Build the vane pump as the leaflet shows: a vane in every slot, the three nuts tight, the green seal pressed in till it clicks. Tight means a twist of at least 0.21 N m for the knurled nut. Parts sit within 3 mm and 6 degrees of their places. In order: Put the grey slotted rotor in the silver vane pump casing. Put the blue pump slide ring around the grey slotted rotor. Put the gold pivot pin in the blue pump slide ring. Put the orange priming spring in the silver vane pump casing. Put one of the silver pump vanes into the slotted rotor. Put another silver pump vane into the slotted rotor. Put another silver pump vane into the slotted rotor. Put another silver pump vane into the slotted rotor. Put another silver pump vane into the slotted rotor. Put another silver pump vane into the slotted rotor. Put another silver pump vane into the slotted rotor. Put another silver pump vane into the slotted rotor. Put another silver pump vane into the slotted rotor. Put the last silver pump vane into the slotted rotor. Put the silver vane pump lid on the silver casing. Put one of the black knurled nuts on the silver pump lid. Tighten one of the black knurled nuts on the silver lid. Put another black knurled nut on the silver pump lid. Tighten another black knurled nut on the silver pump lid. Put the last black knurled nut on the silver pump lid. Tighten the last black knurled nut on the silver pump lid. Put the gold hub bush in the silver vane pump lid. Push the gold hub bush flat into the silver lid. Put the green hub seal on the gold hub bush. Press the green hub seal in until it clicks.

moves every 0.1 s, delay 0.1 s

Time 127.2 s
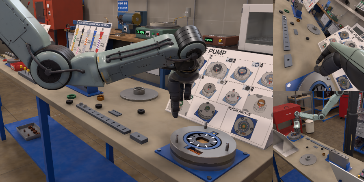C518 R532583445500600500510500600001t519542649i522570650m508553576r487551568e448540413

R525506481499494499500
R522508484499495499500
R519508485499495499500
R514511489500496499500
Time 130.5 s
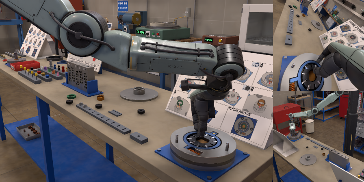C518 R547593433501600500497500600010t520535649i521577650m508553585r487549578e469518407

R487484510500503500500i500499500m499500503
R481488514500504501500
R479492516500505501500m500500502
R477493518500506500500
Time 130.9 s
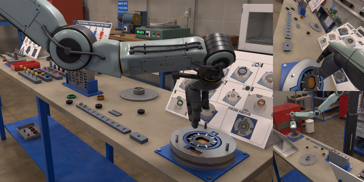C518 R542586437501600500502500600010t520535649i521577650m508553589r487548579e461528409

R473494521500507501500
R469495524500508501500
R465496528500509500500
R461498531501510501500
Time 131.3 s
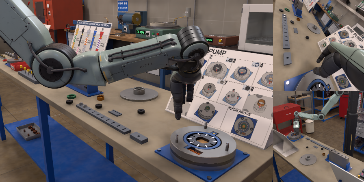C518 R531583446501600499512501599010t520535649i521577650m508553589r487548579e447540414

R459499533501510501500
R458500533500510500500
R458501532500510501500
R459502532501510501500
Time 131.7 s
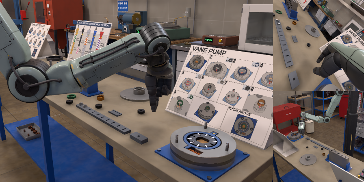C518 R513582460501600499528501596010t520536649i521577650m508553589r487548579e428551418

R459503532501510500500
R459503532501510500500
R460504532501510500500
R460505532500510501500
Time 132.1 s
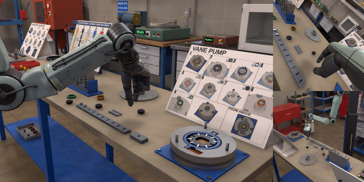C518 R495583475501600500543500590010t520536649i521577650m508553589r487548579e410557420

R459506531500510501500
R459507531501510500500
R460508531501510500500
R460508531501510500500
